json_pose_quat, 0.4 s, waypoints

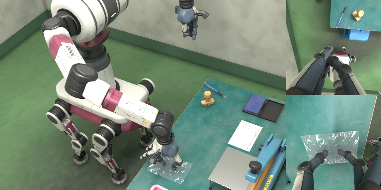R 689 -378 18, 1 0 -100, -100 -5 -1, 25, tips 0 -23 145, 23 102 129, 0 19 147, -23 102 129. L 517 120 243, 0 0 -100, 0 -100 0, 0, tips 0 -14 142, 23 -9 156, 0 -26 158, -23 -9 156. Camera 1226 -1113 1268, -46 56 -69, 83 54 -12
{"right": {"position": [0.689, -0.378, 0.018], "rotation": [0.003, -0.725, 0.689, -0.004], "gripper": 0.025, "thumb": [0.000, -0.023, 0.145], "index": [0.023, 0.102, 0.129], "middle": [0.000, 0.019, 0.147], "ring": [-0.023, 0.102, 0.129]}, "left": {"position": [0.517, 0.120, 0.243], "rotation": [0.000, 1.000, 0.000, 0.000], "gripper": 0.000, "thumb": [0.000, -0.014, 0.142], "index": [0.023, -0.009, 0.156], "middle": [0.000, -0.026, 0.158], "ring": [-0.023, -0.009, 0.156]}}

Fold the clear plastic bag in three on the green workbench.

{"right": {"position": [0.649, -0.379, 0.014], "rotation": [0.000, -0.711, 0.703, 0.001], "gripper": 0.026, "middle": [0.000, 0.021, 0.147]}, "left": {"position": [0.518, 0.119, 0.243], "thumb": [0.000, -0.031, 0.127], "index": [0.023, -0.009, 0.155], "middle": [0.000, -0.017, 0.157], "ring": [-0.023, -0.009, 0.155]}}
